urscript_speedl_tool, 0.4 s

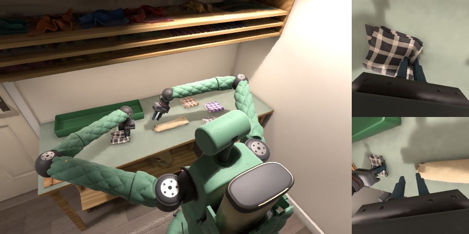R -105 944 1005, -42 89 -21, 80 46 39, 29. L -304 1030 915, -8 100 -3, 95 8 30, 15. Base. Camera 1045, 3 68 74, 100 -4 0

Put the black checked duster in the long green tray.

speedl(in_tool([0.000, 0.000, 0.000, 0.00, 0.00, 0.00]), a=5) # right
rq_move(188) # right
speedl(in_tool([0.000, -0.009, 0.002, 0.02, 0.01, 0.00]), a=5) # left
rq_move(238) # left
set_base([0.000, 0.000, 0.000])
